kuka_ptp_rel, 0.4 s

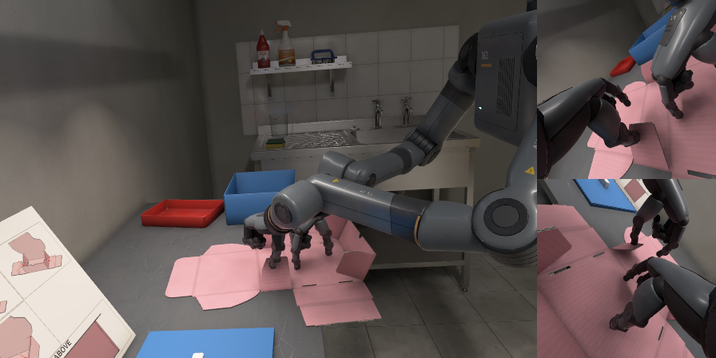R joints 21 30 -51 104 20 -63 30, 514 -37 22, -7 -3 -100, 86 50 -8, 52, tips 17 0 124, 28 92 126, 6 44 75, -13 40 66. L joints 25 29 -37 93 50 -41 -14, 617 37 66, 19 -23 -96, -61 74 -29, 33, tips 17 -12 123, 27 -80 124, 6 -44 75, -13 -40 67. Torso joints 772. Base. Camera 475 931 469, 13 -96 -25, -99 -11 -7

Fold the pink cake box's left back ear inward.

R: PTP_REL {A1 -0.07, A2 0.03, A3 -0.01, A4 0.15, A5 -0.10, A6 -0.06, A7 0.06}
R: GRIP(37.4)
R: SET_index({index_x -0.1, index_y -0.3, index_z -1.0})
L: PTP_REL {A1 3.39, A2 -3.16, A3 -3.21, A4 -7.17, A5 3.59, A6 1.51, A7 -5.07}
L: GRIP(32.4)
